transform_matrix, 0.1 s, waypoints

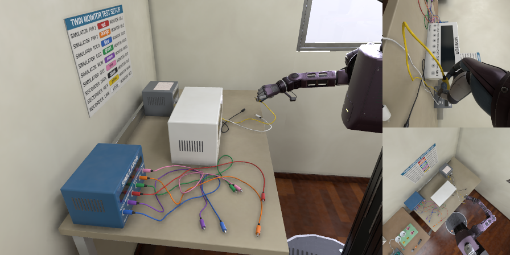R 427 -387 121, 76 -9 -64, 37 87 32, 2, tips 17 28 90, 16 48 91, 6 38 53, -9 37 46, -18 35 42. Base. Camera 316 854 666, 31 -81 -49, -94 -33 -4
matrix: -0.532 0.371 0.761 0.427 0.481 0.872 -0.089 -0.387 -0.697 0.319 -0.642 0.121; gripper: 0.002; thumb: 0.017 0.028 0.090; index: 0.016 0.048 0.091; middle: 0.006 0.038 0.053; ring: -0.009 0.037 0.046; little: -0.018 0.035 0.042
base: 0.000 0.000 0.000

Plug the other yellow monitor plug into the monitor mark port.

matrix: -0.690 0.000 0.724 0.476 0.102 0.990 0.096 -0.285 -0.717 0.140 -0.683 0.091; gripper: 0.001; thumb: 0.018 0.047 0.079; index: 0.019 0.030 0.078; middle: 0.006 0.038 0.052; ring: -0.009 0.036 0.047
